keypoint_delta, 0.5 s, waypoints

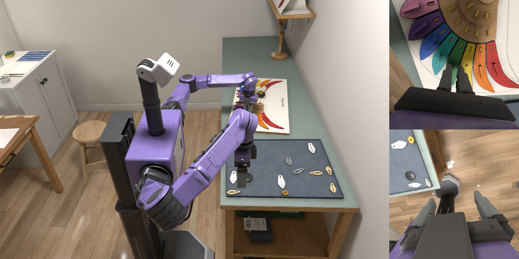R 110 741 742, 0 100 0, -9 0 -100, 94. L 248 990 1489, 0 100 0, 89 0 -45, 16. Base. Camera 1893, -4 59 81, 100 6 0

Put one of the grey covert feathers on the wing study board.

R500500499 L573469303503499506498500493 B500500500
